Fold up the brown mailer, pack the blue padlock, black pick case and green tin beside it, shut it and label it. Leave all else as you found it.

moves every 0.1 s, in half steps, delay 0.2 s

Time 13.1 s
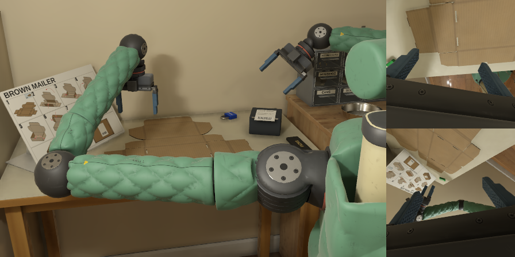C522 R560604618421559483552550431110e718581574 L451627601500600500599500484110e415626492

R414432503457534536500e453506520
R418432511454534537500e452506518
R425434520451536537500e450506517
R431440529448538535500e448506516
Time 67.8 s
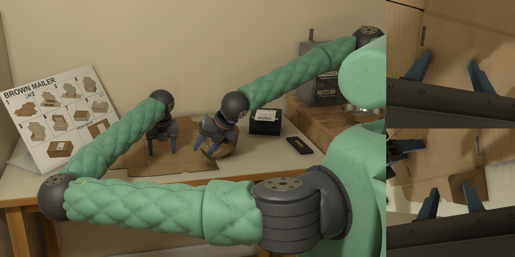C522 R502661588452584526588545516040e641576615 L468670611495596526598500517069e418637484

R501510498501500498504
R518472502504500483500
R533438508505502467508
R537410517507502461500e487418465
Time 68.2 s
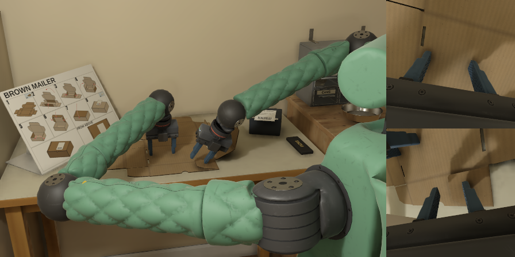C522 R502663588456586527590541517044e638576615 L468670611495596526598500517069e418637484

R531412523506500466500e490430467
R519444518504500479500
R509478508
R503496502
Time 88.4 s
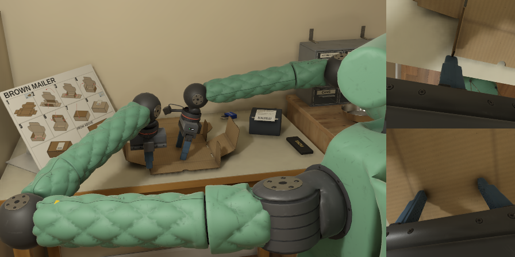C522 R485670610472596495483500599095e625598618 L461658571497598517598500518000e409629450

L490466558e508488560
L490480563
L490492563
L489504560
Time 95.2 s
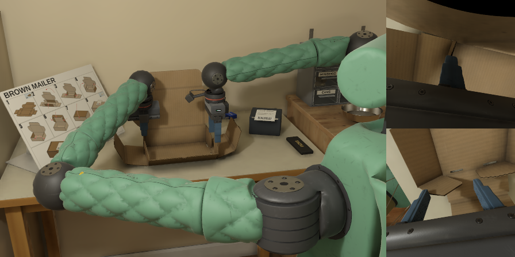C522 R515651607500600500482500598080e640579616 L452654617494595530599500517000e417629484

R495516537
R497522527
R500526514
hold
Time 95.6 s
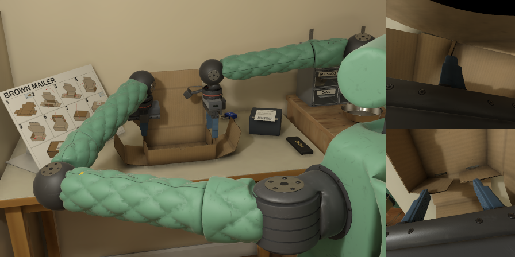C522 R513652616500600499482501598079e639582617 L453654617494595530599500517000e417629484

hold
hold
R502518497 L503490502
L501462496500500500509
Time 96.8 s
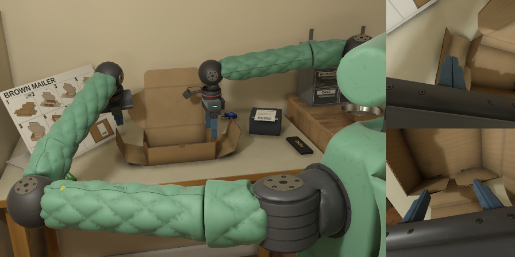C522 R513653617499600499482501598079e639583617 L428638604502586550598488518000e410627457

L507606512524496471500e502560458
L523606513522496467524
L540564512521494457500
L551516507524492446540
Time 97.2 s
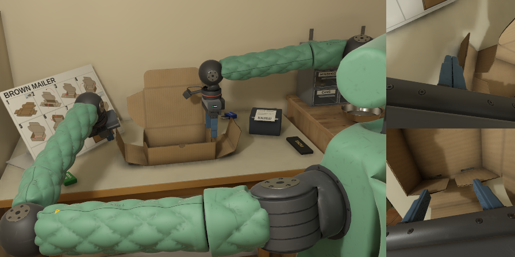C522 R513653617499600500482500598079e639582617 L427660607519571567590460516008e410638446

L549492506525492440529
L546492506521492442500
L548486508515496452500
L557480509508500467504e506526513
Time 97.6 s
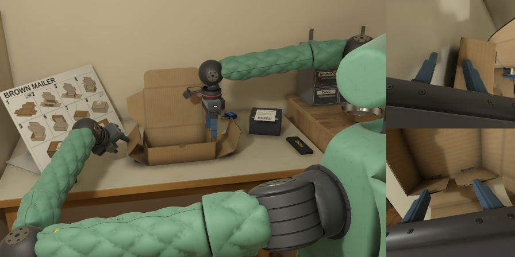C522 R513653617499600500482500598079e639582617 L435659608538549579567427513048e411647440

L564478511e502508523
L564474511499502502500e500498529
L560478511496502517500e498486535
L551482510495502530497e497478537
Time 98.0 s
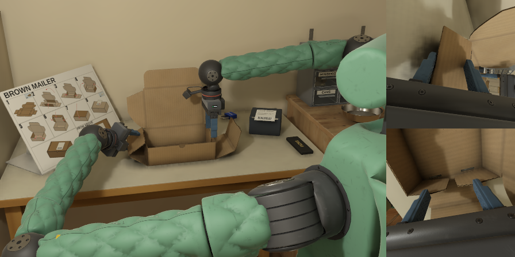C522 R513653617499600500482500598079e639583617 L447655610544541580556418511052e411648442

L541492508491500542500e496472538
L531502504489500553496
L521514502487502559500
L512524501485502559497
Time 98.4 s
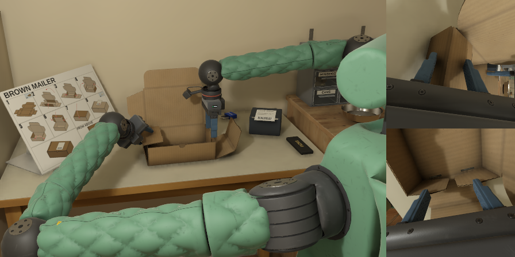C522 R513653617499600500482500598079e639583617 L456654612527558577581444514046e410642448

L504530501480502559500
L503530499477504557500
L506530492471502555500e507476565
L508526484469502551494
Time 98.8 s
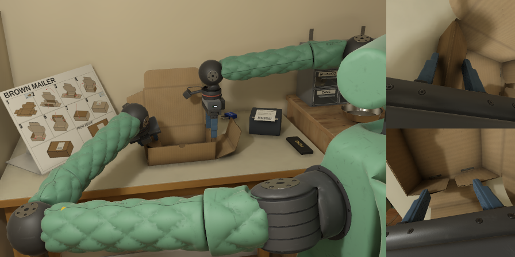C522 R513653617499600500482500598079e639583617 L457661612500575566597485517043e411638458

L498514484477500545500
L488510490487498537494
L487504494493498522500
L492502497497500508494
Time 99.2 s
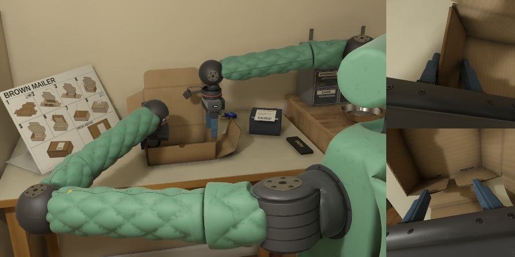C522 R513653617499600500482500598078e639582617 L456663610478579557597515517034e412633467

L495500497501500496500
L497500498502500487494
L497498498502498482500
L497496498503498481494
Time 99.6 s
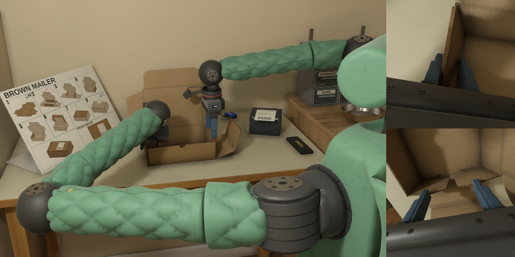C522 R513653617499600500482500598078e639582617 L456664609481580556598511517026e412634466

R505518496 L496494499504500483500
L496494499502500489494
hold
L498496499501498498494
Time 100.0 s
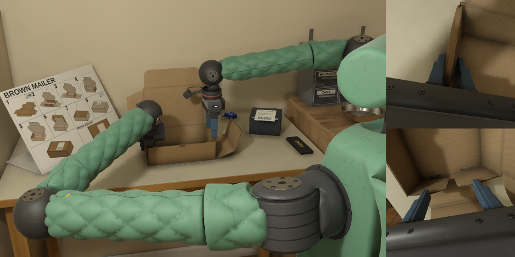C522 R513653617499600500482500598079e639582617 L455663609489581557599501517018e412635463

hold
L500496500501500498494
hold
hold
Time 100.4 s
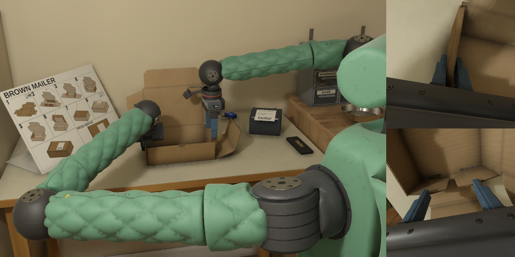C522 R513653617499600500482500598078e639582617 L455664609490581558598500518011e412635463

R503498499 L503496499500500500496
hold
hold
hold
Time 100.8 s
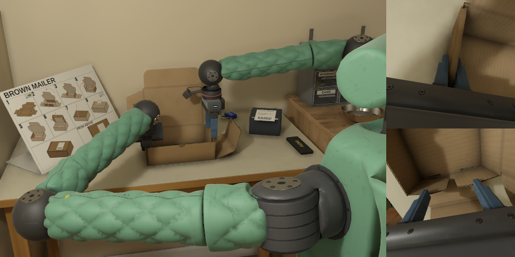C522 R512653618500600500482500598080e639582617 L454664609490581557598500518009e412635463

L504496498500500500497
hold
R504500498
R503510495 L504494498501502498500
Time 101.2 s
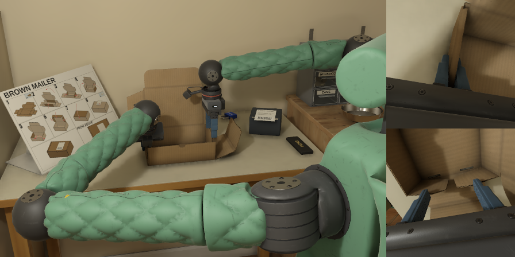C522 R513653617500600500482500598080e639582617 L455664609489581557598501518008e412635463

R504518493
R504518493
hold
hold
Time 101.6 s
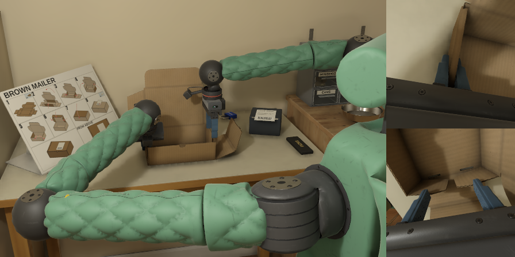C522 R513653617499600500483500598079e639583617 L455663609489581557598501518008e412635463

L503512502
L502526504
L502536504
L502548504
L503554502498500499508
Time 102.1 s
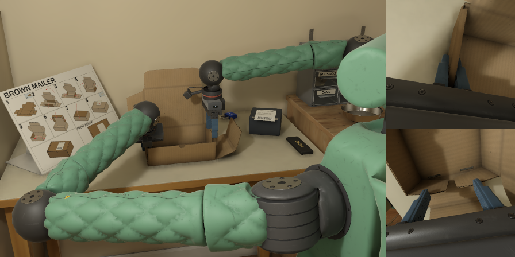C522 R513653617499600500482500598079e639583617 L455664609490581558598500517009e412636462

L503558502
L502558504
L502550504
L502526508
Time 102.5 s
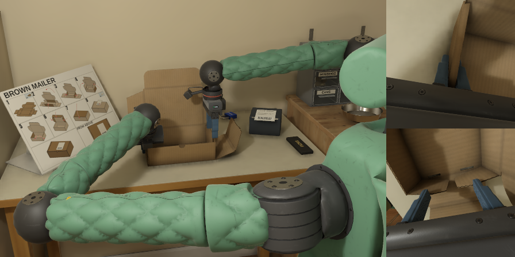C522 R513653617499600500482500598079e639583617 L455667609490583555598500517009e412637463

L502506508
R502518497 L502502508
L502504508
hold
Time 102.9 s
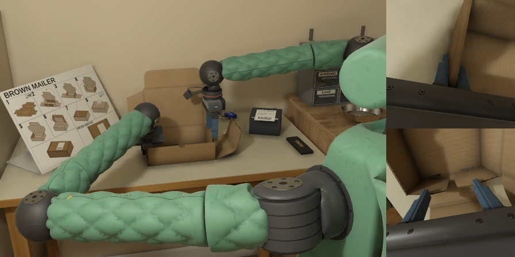C522 R513653617500600500482500598078e639583617 L455667609490583555598500518009e412637464

hold
R504492498500500500494
R505468496500504500500e496486495
R508458496507524507500e507472493 Le500504500
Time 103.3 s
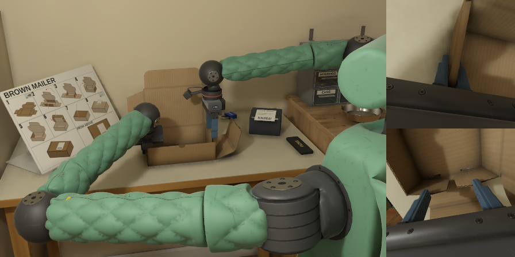C522 R513653617500600500482500598079e639583617 L455667609490583556598500517009e412637463

R512464496514546512494e517468492
R516474498514554514500e520468492 L502508504506500502500
R516476498516556515494e515470491
R516478498514556514500e511472491
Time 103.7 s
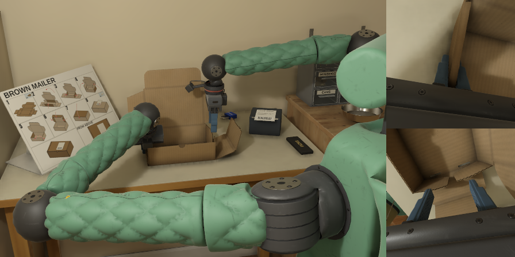C522 R515646616494599509511492599066e644575615 L455667609490582556599500517009e412636463

R518478498514556514494
R522480500514556514500
R527480503514556519494
R536482507512554522500e530478491
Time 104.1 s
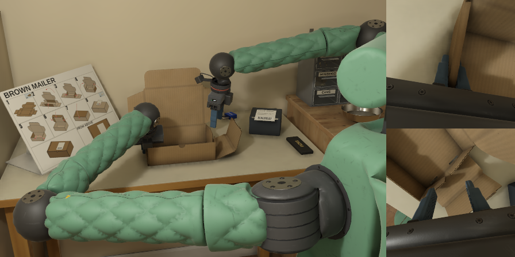C522 R518642616490597522547485587054e648567612 L455667609491582556599500517009e412636463

R547484512510554525494
R554488516510552528500
R559492520509550530494
R562490522508548532500e563506499
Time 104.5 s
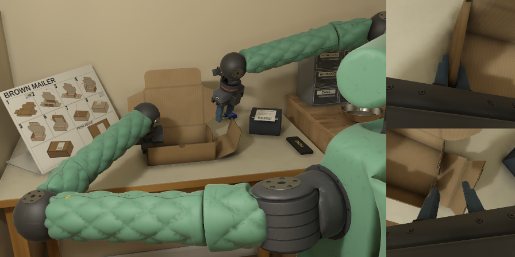C522 R528639619485592537583492555042e660562610 L455667609491582556599500517009e412636463

R561494521508548534494e563510499
R546518518509540537500e551530507
R528548516508534542494e541554518
R504580512507522543500e523580530
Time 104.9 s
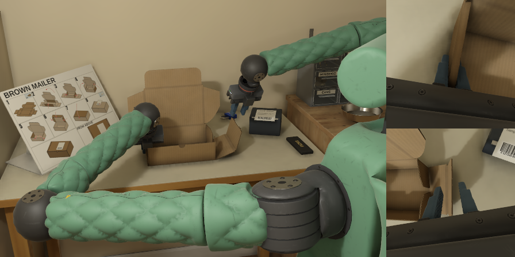C522 R538638623478585548596509528030e674564609 L455667609491582556599500517009e412636463

R481596507508510546500e512602537
R469578499505506554500e517616535
R466548494502506562524e526626529
R498506499500500500500 L501496498500500500500
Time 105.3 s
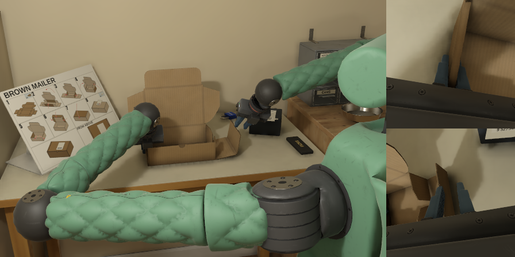C522 R539654625461573556592537516024e680578614 L455667609490582556599500517009e412636463

hold
hold
hold
R504496498500500500494
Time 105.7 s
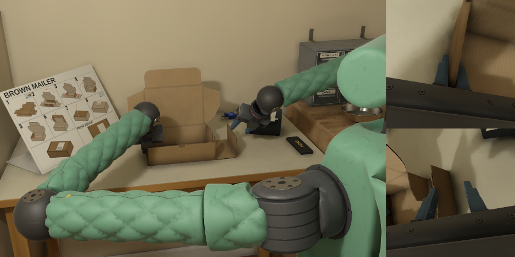C522 R538654625461573557592537516048e679579614 L455666609491583555599500517009e412636463

hold
hold
R501498498500500500494
hold
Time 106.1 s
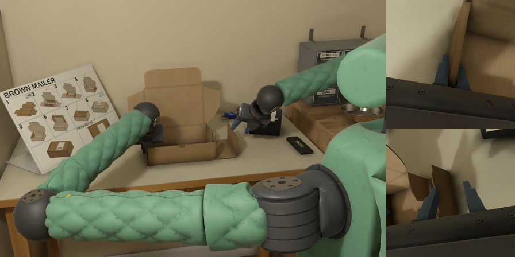C522 R538654625461573557592537516042e680579614 L455666609491583555599500517009e412636463

R501498498500500500494
hold
R503500499500500500495
R503488499500500500518 L503502499
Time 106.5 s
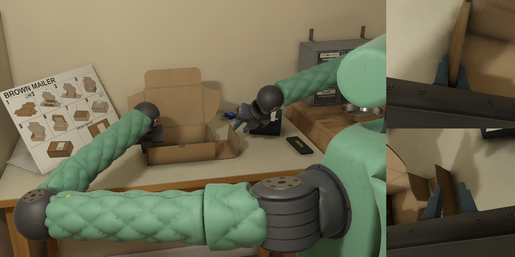C522 R538654625461572557592537515030e679579614 L455666609491583555599500517009e412636463

R507460500 L503508499508500503500
R514436500499500497505e513470487 L501512498511498502500
R531432501499498490500e516458479
R538454501500498486494
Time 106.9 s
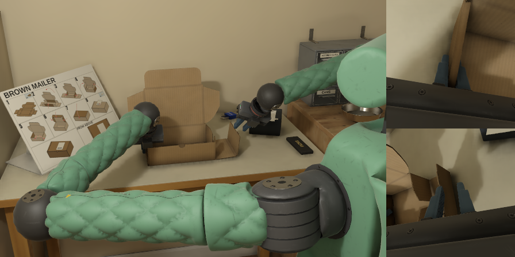C522 R540646625462573557592536515048e682575612 L455666609490582556599500517009e412636462

R536486504497498486494 L503514499506500502500
R526510505495498489500
R514510504496500495494
R504502501498500499494 L503512499
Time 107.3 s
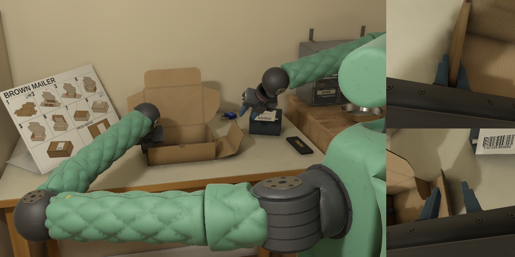C522 R546642626468577555595528517027e686570610 L455666609490582556598500517009e412636463

R501498498500500500494
R501496498500500500494
R502496497500500500494
R501498498500500500494
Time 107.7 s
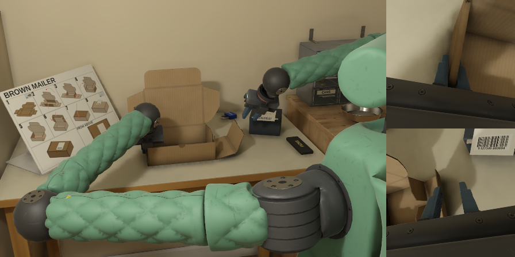C522 R547643626468578554595527516018e686571610 L455666609490582556599500517009e412636463

R501498498
R501498498500500500496
hold
R501500498500500500497
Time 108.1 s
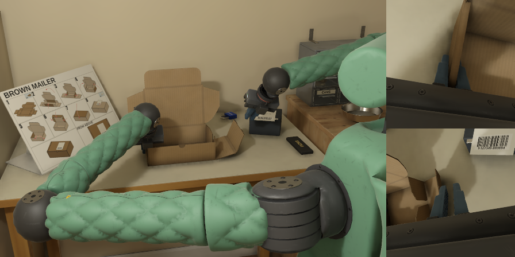C522 R547643626468578554595527516005e686571610 L455666609490582556599500517009e412636463

R494526501503500507500
R486558503504502512500e484542521
R474574500504502515500e471554526
R459566492504502519524e462560528
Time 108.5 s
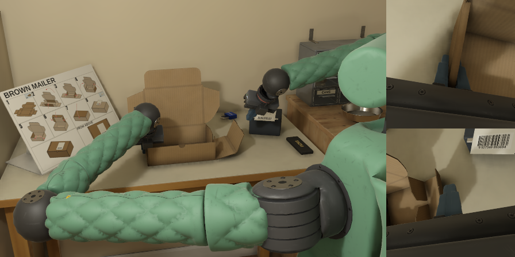C522 R546647626466576555594530516000e685575612 L455666609490582557599500517009e412636463

R450546489501504534500e477574528
R450518489500506550540e501590524
R457500489501506560529e517608521
R462492489500508565500e521622519
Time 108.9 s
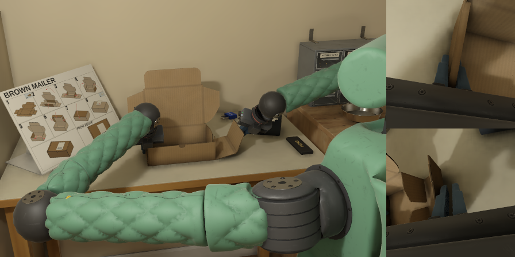C522 R536660625453567558587548514030e681589617 L455667609490582556598500517009e412636463

R459484492498506554500e503598514
R452480490496502538504e482572512
R441476487498498521500e455528511
R441474487499498504500
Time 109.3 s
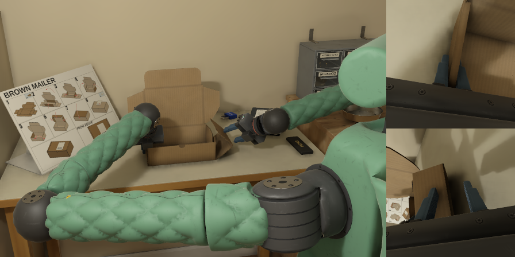C522 R526657623432542560558581509052e682609620 L455667609490582556599500517009e412636462

R446474488503500488500
R452478490505500474497
R461490491508500459500e411418496
R471500493510500449500e401404487
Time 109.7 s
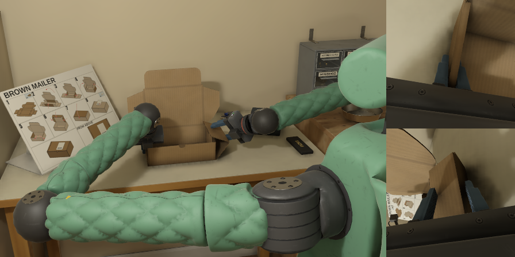C522 R514653621435546561564576511052e668602621 L455667609490582556598500517009e412636462

R482512495510500442497e400410482
R492522497506498440494e406428479
R500526500503496437500e408438475
R504528501499496437500e411452475
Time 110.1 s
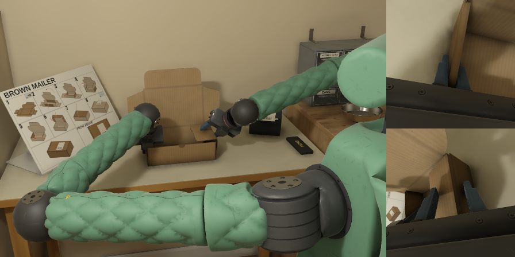C522 R509656620457564564589544516044e648583618 L455667609490582557598500517009e412636463

R503530492493498438500e406468476
R500528481489500440494e401480475
R507518483495500449500e419484478
R518508495502500458494e437488480
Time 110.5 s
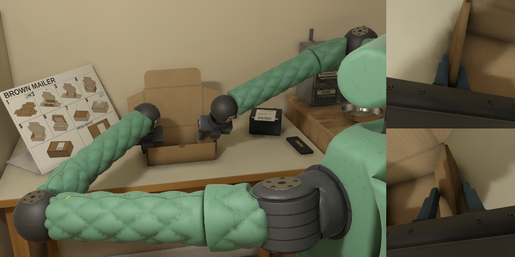C522 R509662618489579560599501517038e630573612 L455667609490582556598500517009e412636463

R521500502502500475500
R515498503502502489494
R512496503501502503500
R508496503498500513494
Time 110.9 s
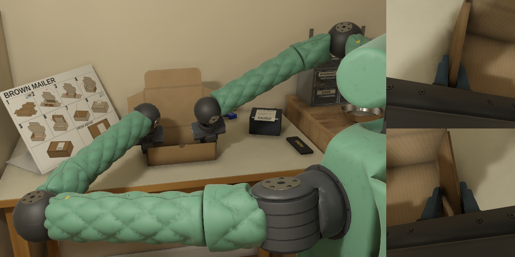C522 R511663617505580560597481517030e622570609 L455667609490582557599500517009e412636463

R508496503498500518500
R508496503497502519494
R506494502496502517500
R508494503498502513494
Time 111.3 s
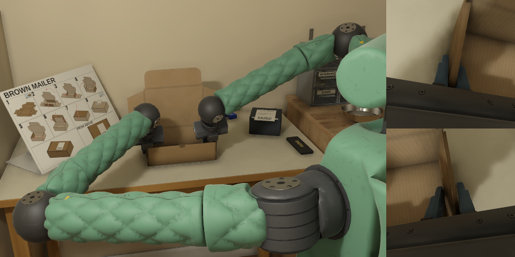C522 R511663617495581558598494518021e629572612 L455667609491582557599499517009e412636463

hold
R508496503501500503494
Re494500498
R505496503501502498495
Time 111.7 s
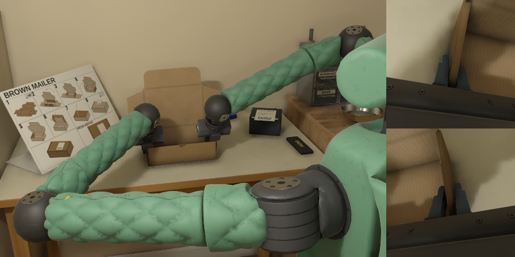C522 R512663617490581557598500517014e633574613 L455667609491582557599499517009e412636462

R505494503501502498500
hold
R503498499500500500497 L503498499500500500500
R503498499500500500497
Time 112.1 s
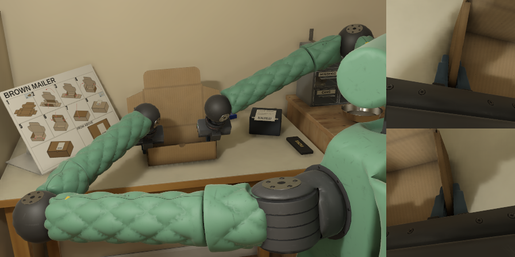C522 R512663618491581557598499517010e632573613 L455667609491582557599499517009e412636462

R501496498499500502497
hold
hold
hold
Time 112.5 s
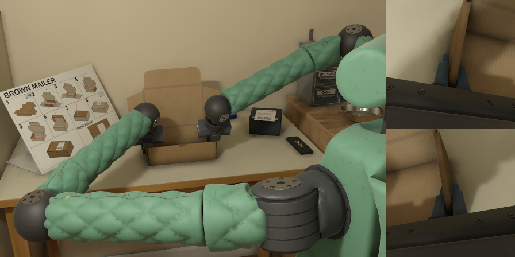C522 R512664618491581557599499517009e632573613 L455667609491583556599499517009e412636463

R503494499501500503500 L502504501505500503500
R503492499501498506500 L501508503508500506500
L498510503
hold
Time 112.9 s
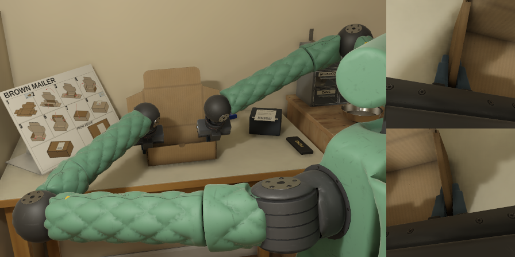C522 R512663618491581558599499517009e632572612 L455666609491582557599499517009e412636462

L499512502505500503500
hold
hold
R503510502
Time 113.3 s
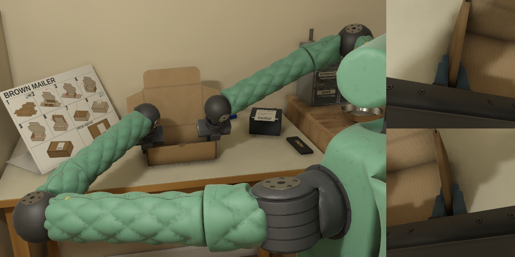C522 R512663618491581558599499517009e632573612 L455667609490582557599500517009e412636462

R502524504 L500514500
R502534504 L500522500
R502542504e486530507 L500532500
R502552504499500502508e486532507 L500542500
